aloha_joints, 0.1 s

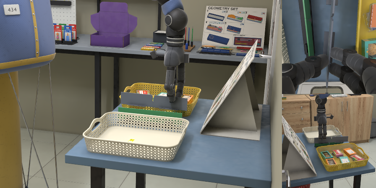R joints 112 3 -126 78 -61 27 57, 867 82 97, 0 -1 -100, -32 95 -1, 0, tips 0 -11 176, 15 10 178, -15 10 178. Torso joints 674. Base. Camera 1756 -1225 532, -60 76 -26, 78 62 2
[1.952, 0.047, -2.191, 1.368, -1.057, 0.477, 1.001, 0.00, 0.000, -0.011, 0.176, 0.015, 0.010, 0.178, -0.015, 0.010, 0.178, 0.674, 0.000, 0.000, 0.000]

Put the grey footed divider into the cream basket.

[1.993, 0.075, -2.217, 1.353, -1.060, 0.537, 0.942, 0.00, 0.000, -0.001, 0.171, 0.015, 0.002, 0.175, -0.015, 0.002, 0.174, 0.674, 0.000, 0.000, 0.001]
